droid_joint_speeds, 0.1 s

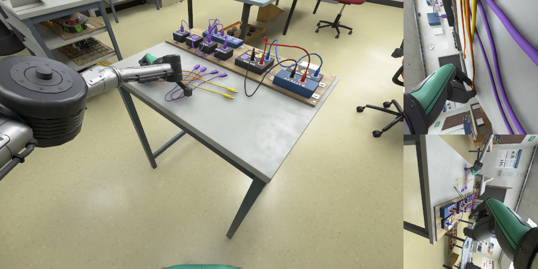R joints 93 100 -69 108 124 -50 -97, 517 -419 224, 76 -14 -64, 18 98 -1, 13, tips 15 27 124, 15 67 125, 6 43 74, -10 40 66, -21 39 59. L joints 96 4 -121 38 41 -66 39, 756 225 11, 10 82 -56, -99 9 -6, 0, tips 14 -37 124, 16 -58 127, 6 -44 67, -10 -40 60, -21 -40 54. Torso joints 198. Base. Head 0 40. Camera 161 0 400, 64 0 -77, 0 -100 0

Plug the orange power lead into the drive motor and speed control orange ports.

[0.00, 0.00, 0.00, 0.00, 0.00, 0.00, 0.00, 0.86, 0.000, 0.000, 0.000, 0.000, 0.000, 0.000, 0.000, 0.000, 0.000, 0.000, 0.000, 0.000, 0.000, 0.000, 0.000, 0.00, 0.00, 0.00, 0.00, 0.00, 0.00, 0.00, 1.00, 0.000, 0.000, 0.000, 0.000, 0.000, 0.000, 0.000, -0.001, -0.019, 0.001, -0.008, -0.025, -0.004, -0.011, -0.021, 0.000, 0.000, 0.000, 0.00, 0.00, 0.00]
